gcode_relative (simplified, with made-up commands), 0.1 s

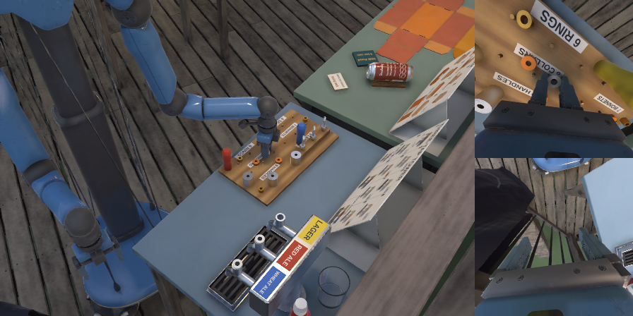R 478 -165 150, 0 0 -100, 0 100 0, 94. L 307 528 34, 0 0 -100, -62 79 0, 26. Base. Camera 1244 -154 1341, -56 33 -76, 54 84 -4

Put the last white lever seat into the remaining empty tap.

T2 G91 G1 X0.0 Y0.0 Z9.0 A0.0 B0.0 C0.0 S22.4
